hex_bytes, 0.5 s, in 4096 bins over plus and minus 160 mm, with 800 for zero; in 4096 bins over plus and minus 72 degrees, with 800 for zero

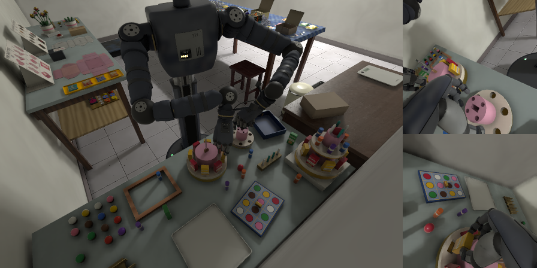R 69 611 487, -6 99 9, -10 8 -99, 16, tips 15 25 124, 15 67 125, 7 45 63, -11 42 56, -22 42 51. L 172 644 649, 0 100 0, 98 0 22, 47, tips 15 -4 124, 15 -89 125, 6 -44 74, -10 -40 66, -22 -39 60. Base. Camera 740, -4 73 69, 100 5 0

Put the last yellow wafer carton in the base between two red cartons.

8148018A17FD80080AFE08008008008008008008008008008008008008008008008007FE809800800800816800800800800800800800800800800800800800800800800800800
